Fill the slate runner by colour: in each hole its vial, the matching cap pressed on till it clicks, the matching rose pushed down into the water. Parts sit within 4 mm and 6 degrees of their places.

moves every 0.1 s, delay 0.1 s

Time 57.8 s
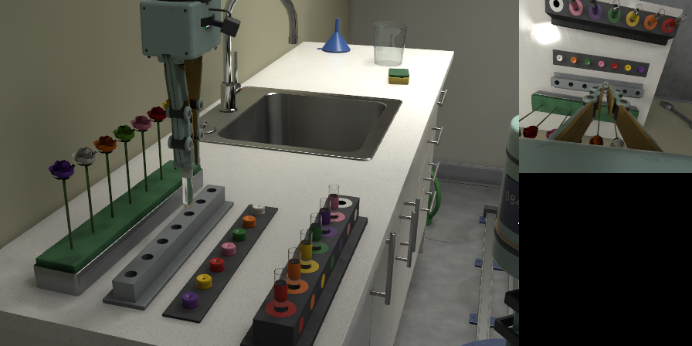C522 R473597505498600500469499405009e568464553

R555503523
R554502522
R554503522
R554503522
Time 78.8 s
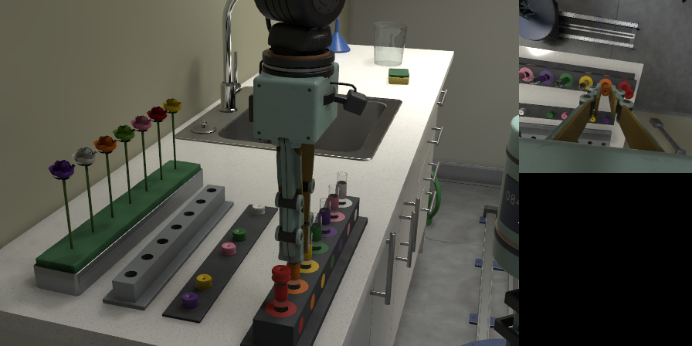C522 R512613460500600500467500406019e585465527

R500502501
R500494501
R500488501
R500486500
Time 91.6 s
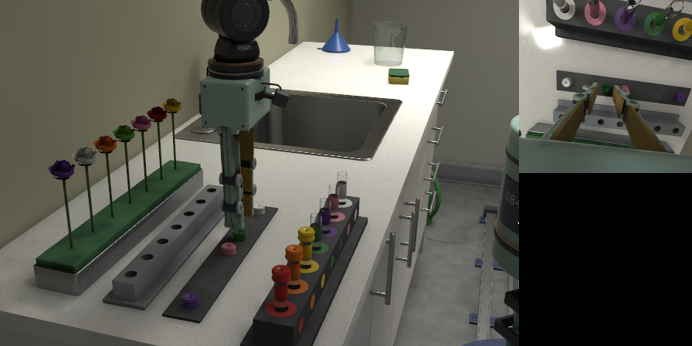C522 R491629518501600500469500405040e568463556

hold
hold
hold
R500508500
R500516500
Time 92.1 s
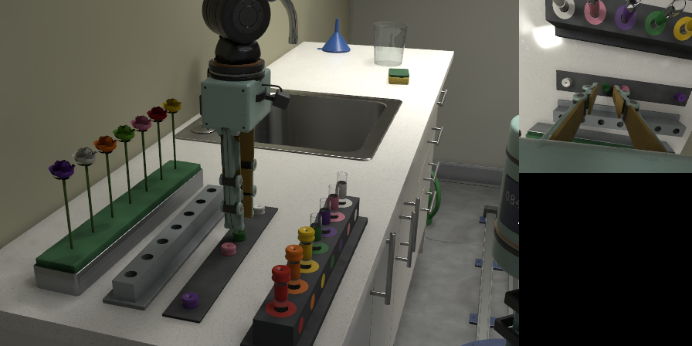C522 R491629518500600500469500405040e568463556

R500519500
R500513500
R500507500
R500504500
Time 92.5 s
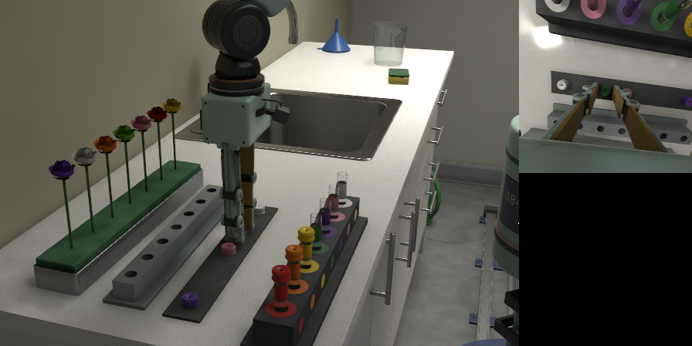C522 R491636519500600500469501405040e565466554

hold
R500500500499500500469
hold
hold
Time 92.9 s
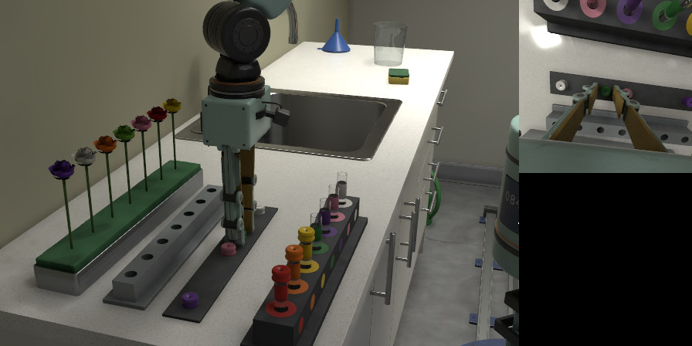C522 R491636519500600500469500405039e564467554

hold
hold
hold
hold
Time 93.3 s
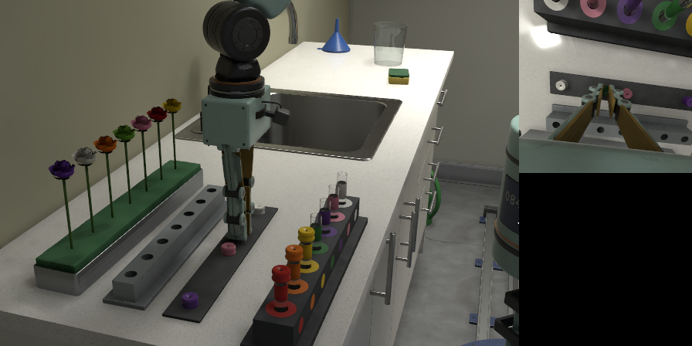C522 R491636519500600500469500405013e564467555

hold
R500489499500500500494
R503477496
R513465487
R524463477
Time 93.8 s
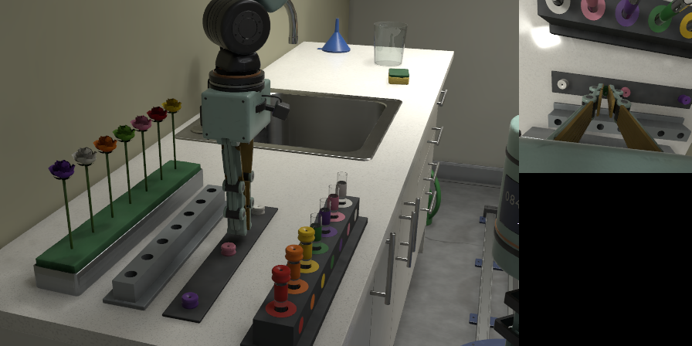C522 R491632518500600499469499405011e567464555

R532464469501501500500
R536467466
R537471464501501499504
R537471463
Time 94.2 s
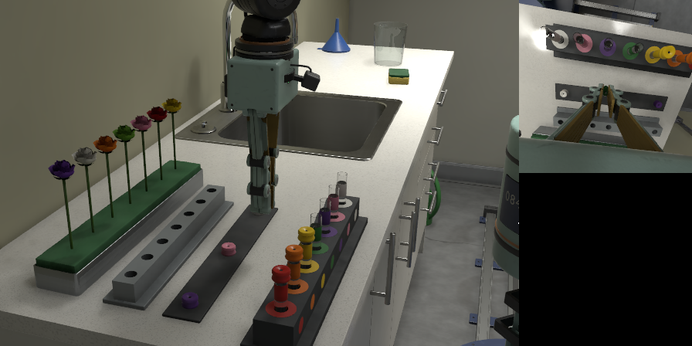C522 R503617507499600500468500405011e580455552

R536474464
R533479467499501498500
R525491475
R515503485
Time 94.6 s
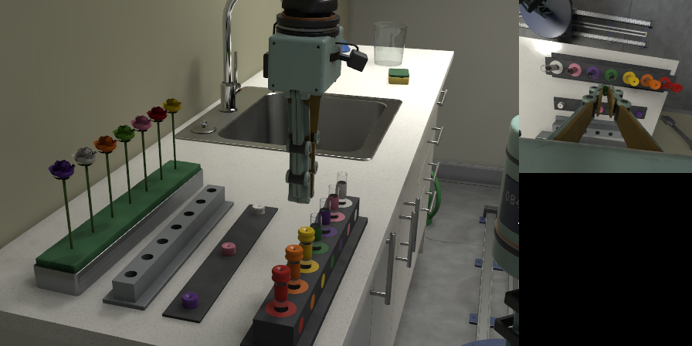C522 R518606492499600501467500406012e593448547

R506510493
R502508498
R500505500
hold
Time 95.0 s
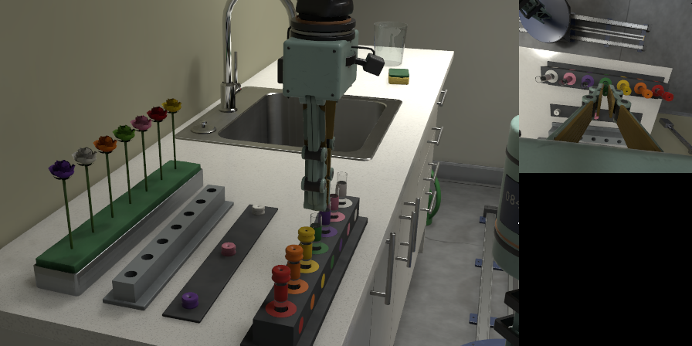C522 R522608488500600500467500406012e593449545

R500501500500500500490
R500500500500500500492
hold
hold
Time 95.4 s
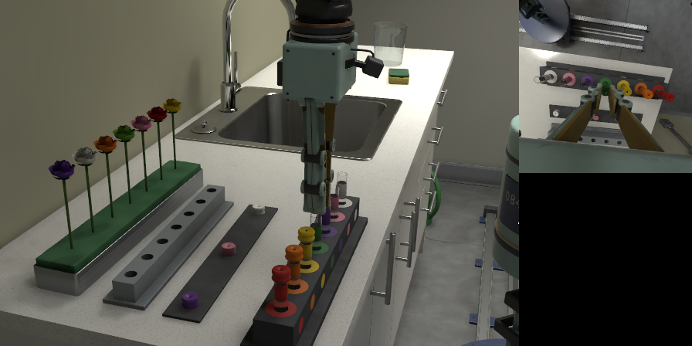C522 R522609488500600500467500406017e593449544

hold
hold
R500503500
R500506500
R500508500
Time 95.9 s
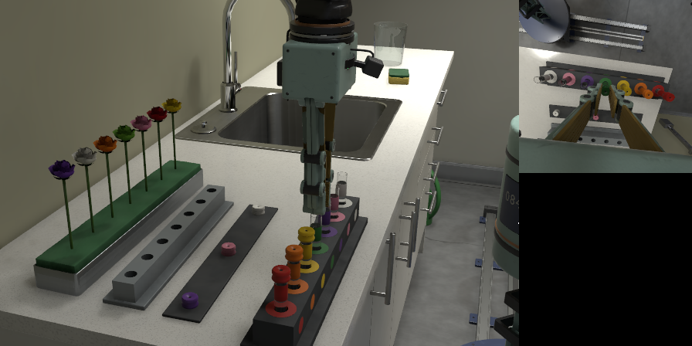C522 R522609488500600500467500406019e593449544

R501508500
R501509500
R500510500
R499511500
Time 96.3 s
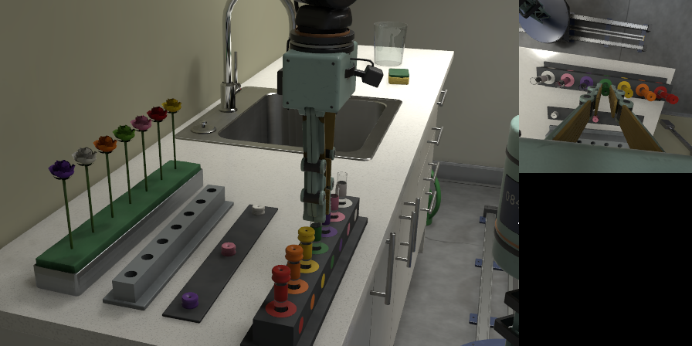C522 R522613488500600500467500406019e592451543

R500512500
R500514500
hold
R500509500
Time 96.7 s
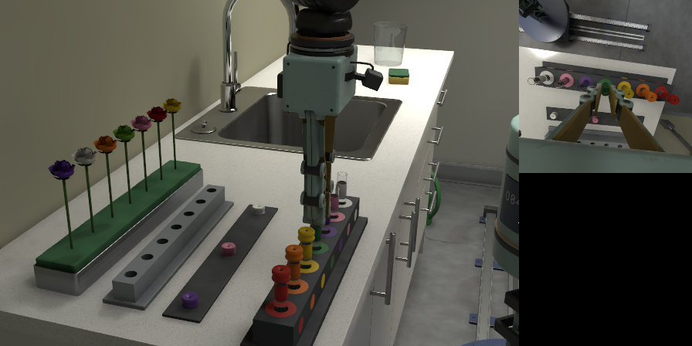C522 R522613488500600500467500406019e591451543

R500501500
R500494500
R500487500
R500486500
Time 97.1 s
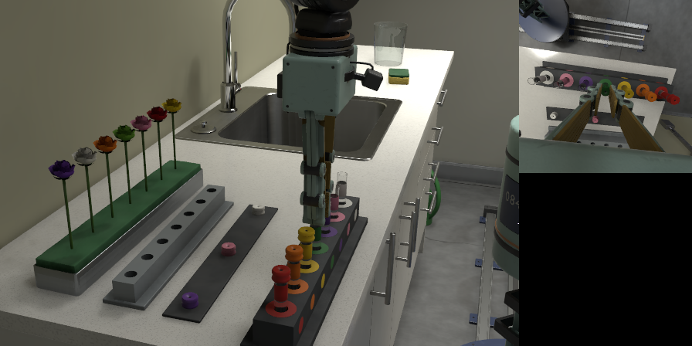C522 R522613488500600500467500406019e592451543

R500492500
R500497500
hold
hold
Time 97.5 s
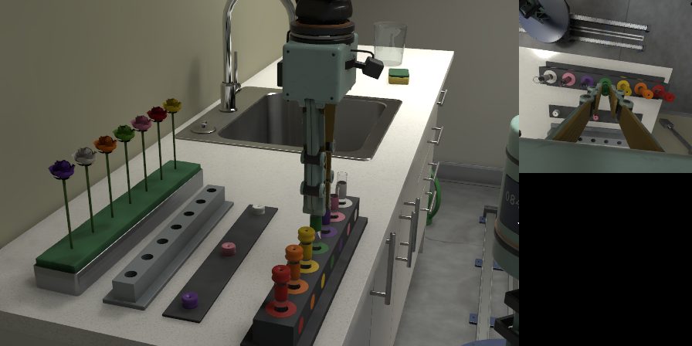C522 R522609488500600500467500406019e593449544

hold
R500507500
R500513500
R500514500
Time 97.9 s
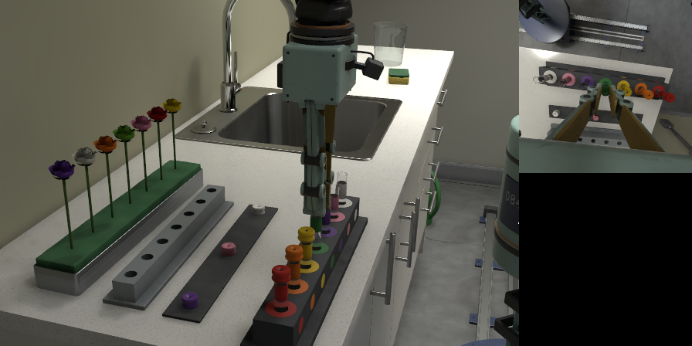C522 R522610488500600500467500406019e593450544

R500508500500500500520
R500504500
R500502500
hold
